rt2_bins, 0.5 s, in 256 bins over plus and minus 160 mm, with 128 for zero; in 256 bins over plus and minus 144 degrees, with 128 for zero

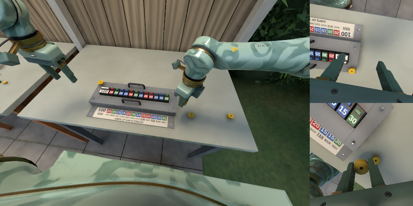R 407 -72 125, 0 -1 -100, 82 -57 0, 27. L 388 407 211, -1 0 -100, 7 100 0, 66. Base. Head 9 56. Camera 140 11 491, 55 9 -83, 15 -99 0

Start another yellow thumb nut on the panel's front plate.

0 132 155 105 128 128 133 216 128 128 128 128 128 128 102 128 128 128 128 128
